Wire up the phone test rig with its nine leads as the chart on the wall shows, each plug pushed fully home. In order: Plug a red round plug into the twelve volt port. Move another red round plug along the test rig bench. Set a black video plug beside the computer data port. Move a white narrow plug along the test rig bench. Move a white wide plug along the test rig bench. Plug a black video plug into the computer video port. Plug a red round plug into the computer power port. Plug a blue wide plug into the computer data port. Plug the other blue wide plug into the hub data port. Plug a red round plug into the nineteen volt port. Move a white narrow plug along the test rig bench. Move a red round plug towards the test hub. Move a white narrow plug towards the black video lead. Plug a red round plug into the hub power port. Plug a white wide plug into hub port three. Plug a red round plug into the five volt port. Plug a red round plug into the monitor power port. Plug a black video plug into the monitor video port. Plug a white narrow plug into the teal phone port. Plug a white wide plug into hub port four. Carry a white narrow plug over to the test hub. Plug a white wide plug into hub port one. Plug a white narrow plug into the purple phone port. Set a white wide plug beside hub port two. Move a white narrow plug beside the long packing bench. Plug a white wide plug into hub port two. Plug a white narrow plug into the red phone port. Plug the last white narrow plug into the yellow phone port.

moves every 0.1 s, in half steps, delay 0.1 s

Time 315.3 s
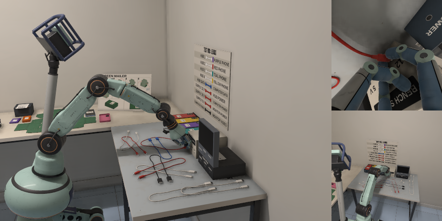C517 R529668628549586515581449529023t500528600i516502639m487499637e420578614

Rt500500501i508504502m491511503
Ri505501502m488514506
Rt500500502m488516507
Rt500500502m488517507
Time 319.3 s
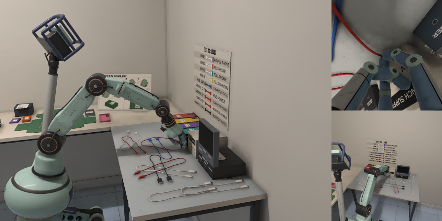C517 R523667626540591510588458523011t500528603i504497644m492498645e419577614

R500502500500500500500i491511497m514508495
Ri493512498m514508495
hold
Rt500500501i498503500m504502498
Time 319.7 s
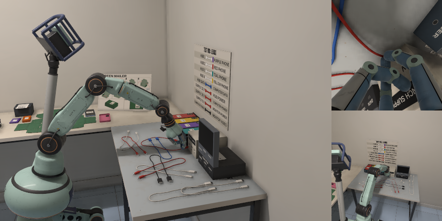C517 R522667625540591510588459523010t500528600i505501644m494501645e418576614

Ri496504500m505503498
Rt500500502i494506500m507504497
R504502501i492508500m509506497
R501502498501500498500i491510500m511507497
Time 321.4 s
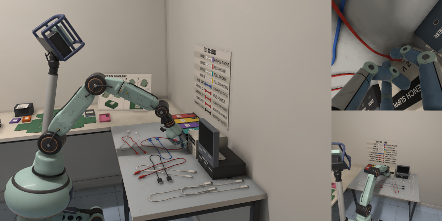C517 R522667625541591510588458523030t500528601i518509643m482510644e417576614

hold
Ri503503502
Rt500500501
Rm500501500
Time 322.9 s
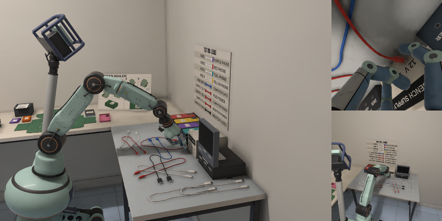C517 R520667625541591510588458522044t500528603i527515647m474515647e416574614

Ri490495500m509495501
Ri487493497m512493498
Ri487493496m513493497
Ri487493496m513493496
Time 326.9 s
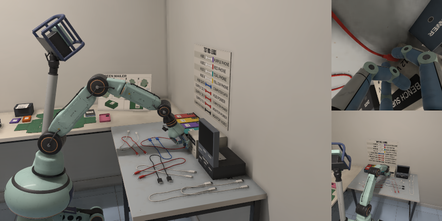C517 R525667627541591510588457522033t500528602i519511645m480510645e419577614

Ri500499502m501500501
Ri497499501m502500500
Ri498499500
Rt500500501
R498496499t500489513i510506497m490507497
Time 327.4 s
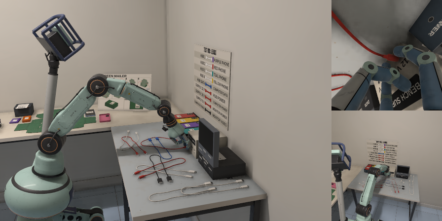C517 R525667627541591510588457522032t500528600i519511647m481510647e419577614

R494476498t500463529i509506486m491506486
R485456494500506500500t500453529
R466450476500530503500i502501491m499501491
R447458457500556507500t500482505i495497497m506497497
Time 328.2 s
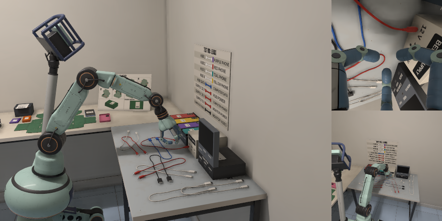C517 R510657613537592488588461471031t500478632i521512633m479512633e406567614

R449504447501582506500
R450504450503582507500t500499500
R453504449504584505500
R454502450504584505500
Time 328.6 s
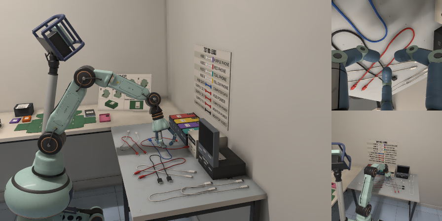C517 R499657602521594473557466425027t500479632i519511633m481511633e405566613

R454502450504582505500
R454504448505582503500
R452504446504580501500
R452502446504578501500
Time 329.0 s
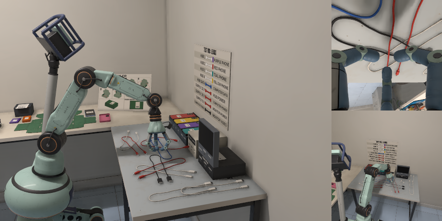C517 R488658590501595470502470405027t500478632i519511633m482511633e406567610

R451502445504578501500
R446504442504578501500
R444502441504574498500
R443502439504570498500
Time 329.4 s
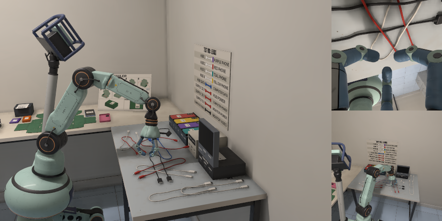C517 R476658578486596478448474419027t500478632i519511633m482511633e405566606

R456502451503550500500
R468502465500532500500
R484500484500514500500
R493500495500504500500
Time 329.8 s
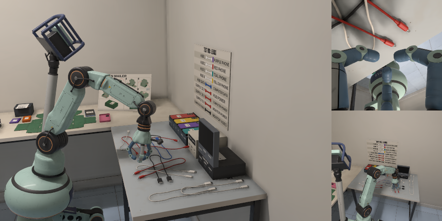C517 R467659569481597485424476440027t500478632i519511633m482511633e403565603

hold
hold
Rt500508502
Rt500509505
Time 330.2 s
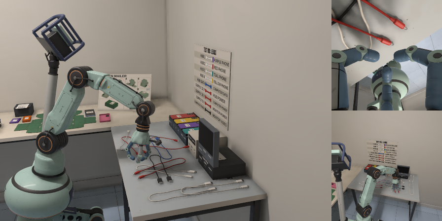C517 R467659569481597485424476440027t500479633i519511633m482511633e403565603

Rt500515498
Rt500520489
Rt500520488
Rt500518486
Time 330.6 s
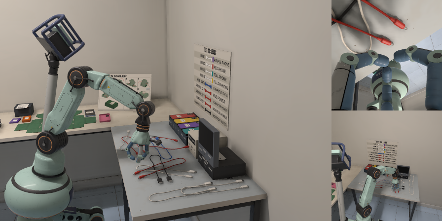C517 R467659569481597485424476440014t500503626i519511633m482511633e403565603

Rt500516485
Rt500515484
Rt500513485
Rt500510488
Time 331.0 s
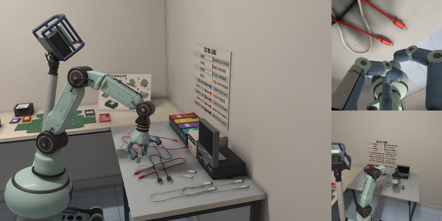C517 R467659569481597485424476440027t500522607i519511633m482511633e403565603

hold
hold
R503510500t500501500
R504520501
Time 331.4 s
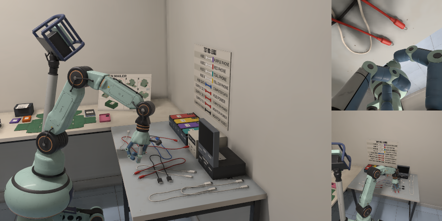C517 R467659569481597485424476440031t500528601i519511633m482511633e403565603

R504534501t500500501
R504546501t500500501
R504552498500502500500t500500501
R501548498
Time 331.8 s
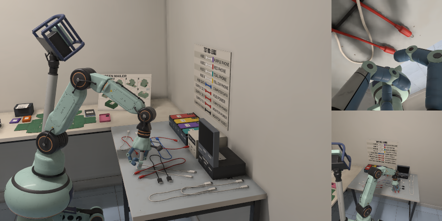C517 R468669569480597485424475440031t500528602i519511633m482511633e407568602

R500536500
R500524500
R500516500
R500510500
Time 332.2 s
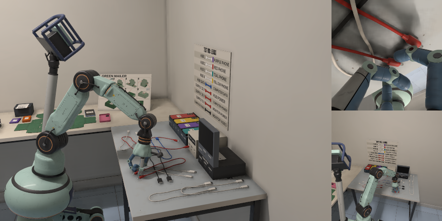C517 R468675569480597485423475441031t500528602i518511632m482511632e410569601

R500506500
R500506500
hold
hold
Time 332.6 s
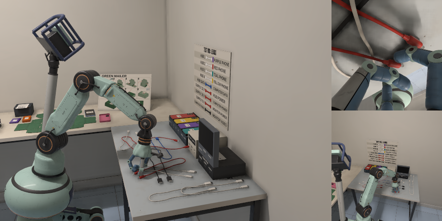C517 R468675569481597485423476441031t500528602i518511632m482511632e410569601

R502502501
R502498501
R502496501
hold
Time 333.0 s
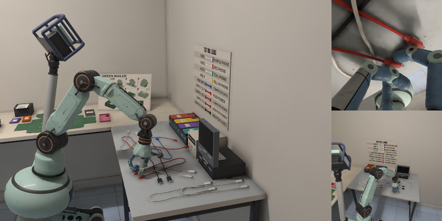C517 R468674569480597485423476441031t500528602i518511633m482511633e410569602

hold
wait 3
R498500499
hold
R497502500
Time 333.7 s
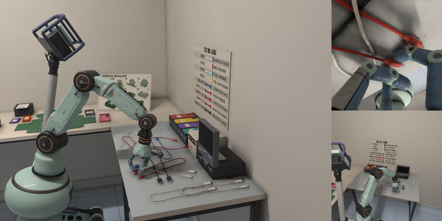C517 R468674569481597485423476441031t500528602i519511633m482511633e410569601

hold
R500500500
hold
Ri493496502m507496502
hold
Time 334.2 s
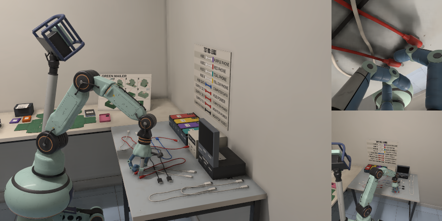C517 R468674569481597485423476441031t500528602i518511633m482511633e410569601

Ri491495499m509494498
Ri490494497m510493496
Ri490494494m510493493
Rt500500499i489494493m511494492
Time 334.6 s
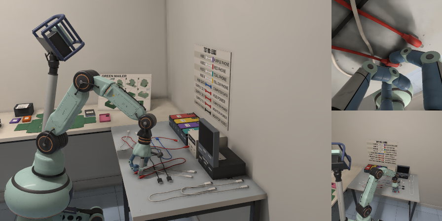C517 R468674569481597485423476441020t500528602i512505634m488505634e409569602

Ri489496493
Ri489498494m512498493
hold
hold
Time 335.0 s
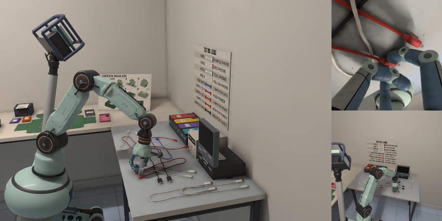C517 R468674569481597485423476441019t500528601i512503633m488502633e410569602

Rt500500501
R500494500
R500478500
R497456500500504500500
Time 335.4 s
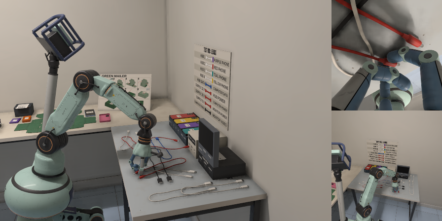C517 R468673569480597485423476441019t500528602i512503633m488502633e409569602

R494436501500512500500
R480432503500520500500
R457444509500526500500
R437462512500530500500
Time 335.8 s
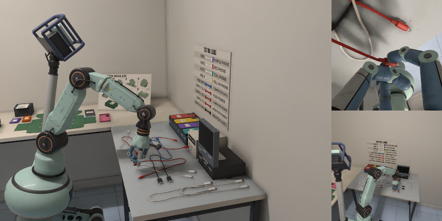C517 R465660570480597487417476449019t500528602i512503633m488502633e401564603

R427476512500534500500
R426486514500536503500
R425490515500536503500
R426492514499532502500
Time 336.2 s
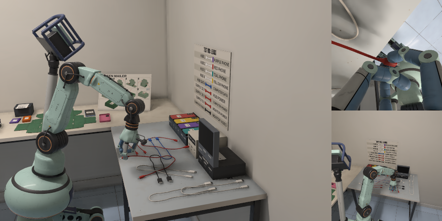C517 R449655573477597493407476472019t500528602i512503633m488502633e389558607

R425490513500530500500
R435492512502524501500
R454494509500516503500
R475498504
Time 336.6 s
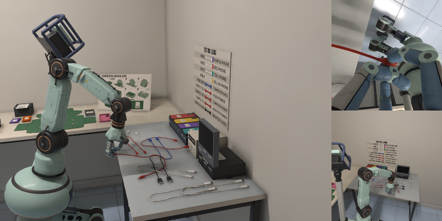C517 R434654576477597498403476491019t500528602i512503633m488502633e378555611

R490500503500502500500
hold
hold
R501500498
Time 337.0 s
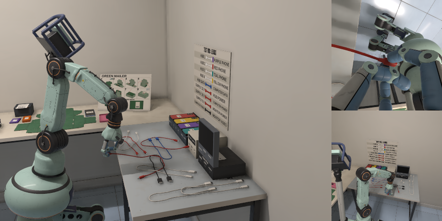C517 R432654576476597498403476493019t500528602i512503633m488502633e377555611

hold
B503502500
B510508500
B520516500
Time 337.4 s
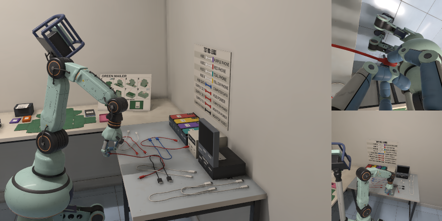C517 R433654577476597498403476493019t500528602i512503633m488502633e378555613

B530523500
R502500504499500502500 B537528500
B539530500
B538530501
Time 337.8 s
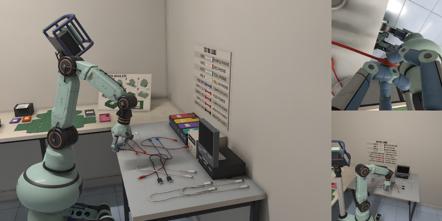C517 R445654593476597498403476493019t500528602i512503633m488502633e390555628

B535527501
B529522500
B520515500
B509507500
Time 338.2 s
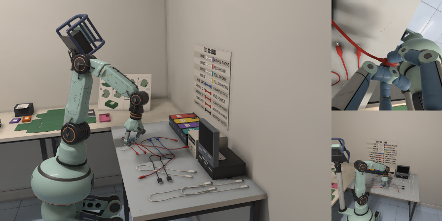C517 R456654606476597498403475493019t500528602i512503633m488502633e400555640

hold
hold
hold
hold
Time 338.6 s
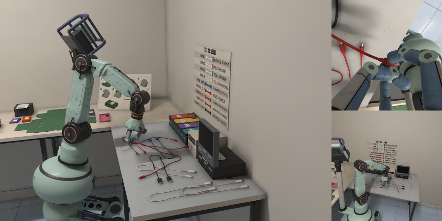C517 R455654606476597498403476493019t500528602i512503633m488502633e401555641

hold
R500512500
R500526500
R500544500
R497554500
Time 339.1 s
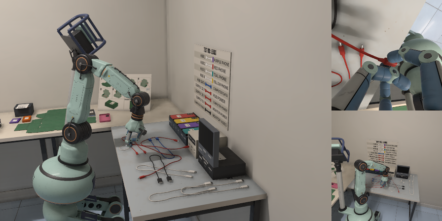C517 R456658606476597498403476493019t500528602i512503633m488502633e403555640

R498546499
R498532499
hold
R500504500
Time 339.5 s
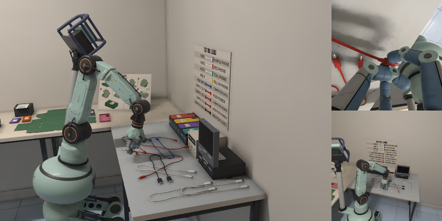C517 R455666606475597498403475493019t500528602i512503633m488502633e407556638

hold
hold
R500506500
R499516502
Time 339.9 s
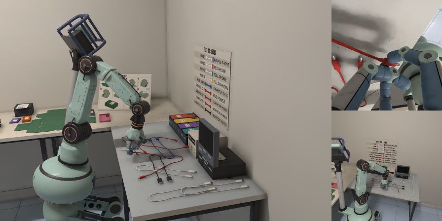C517 R455667606476597498403476493019t500528602i512503633m488502633e407556638

R500528500
R500534500
R500528500
R500518500
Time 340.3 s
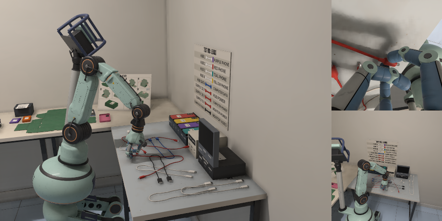C517 R455673606476597498403475493019t500528602i512503633m488502633e411558637

R500508500
hold
R500502500
hold
Rt500500499i506504502m494504502
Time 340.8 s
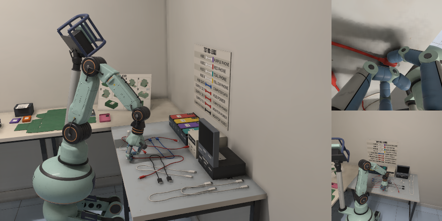C517 R455674606476597498403476493019t500528602i512503633m488502633e411558637

Ri513509507m487510507
Ri512511507m488512507
Rt500500501i512511507m488512507
Ri512510506m489510506
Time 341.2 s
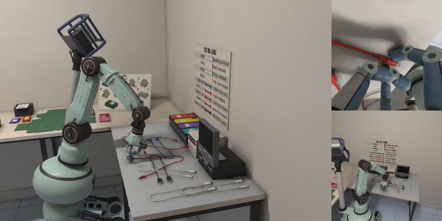C517 R456674606476597498403476493031t500528601i518510636m481510636e411558637

Ri511507505m491506505
Rt500500498i508501504m494499504
R497508500i503494503m498493503
Rt500499498i499489502m501487502
